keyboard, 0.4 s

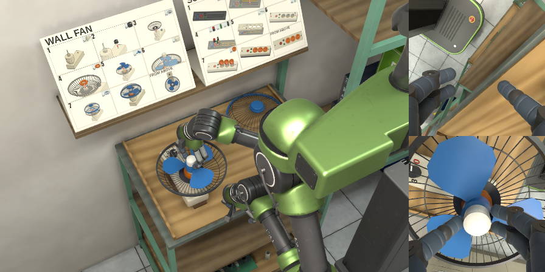R -60 1282 973, 1 100 0, 77 0 -63, 33, tips 0 -25 145, 12 25 146, -12 24 147. L 104 1356 811, 19 98 11, -85 11 51, 51, tips 0 35 146, 12 -34 147, -12 -34 146. Base. Camera 2354, -1 77 64, 100 1 0

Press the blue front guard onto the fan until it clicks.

R> a1 r1 q2 x20 thumb 0 8 0 index 0 -7 0 middle 0 -3 0
